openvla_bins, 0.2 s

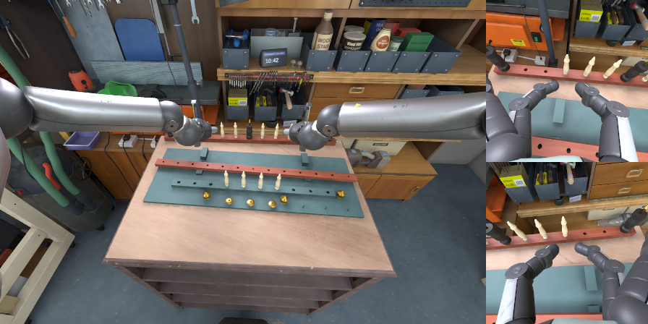R 205 -115 789, 7 -20 98, 100 5 -6, 22, tips 0 -21 145, 23 102 129, 0 19 146, -23 103 129. L -149 -126 801, 1 -19 98, 100 2 -1, 23, tips 0 21 145, 23 -103 129, 0 -19 146, -23 -102 130. Base. Head 3 48. Camera 647, 0 -67 -74

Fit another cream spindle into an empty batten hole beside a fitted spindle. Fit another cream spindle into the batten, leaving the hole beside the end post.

115 154 105 127 125 126 45 128 128 128 128 128 128 128 128 128 128 128 128 141 154 105 127 131 131 47 128 128 128 128 128 128 128 128 128 128 128 128 128 128 128 128 128
